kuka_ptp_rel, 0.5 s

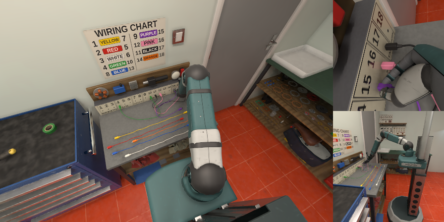R joints 16 62 88 -15 103, 744 -168 53, 79 38 -47, 6 -83 -56, 0, tips 11 40 122, 15 60 126, 7 45 63. Torso joints 705. Base. Camera 8 149 828, 57 -19 -80, -32 -95 0

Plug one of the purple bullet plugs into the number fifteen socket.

PTP_REL {A1 1.22, A2 -3.75, A3 5.97, A4 -2.08, A5 -0.32}
GRIP(5.5)
SET_thumb({thumb_x -4.2, thumb_y -19.9, thumb_z 5.8})
SET_index({index_x -4.4, index_y 23.1, index_z 6.1})
SET_base({forward 0.4, left 0.0, turn_left 0.14})
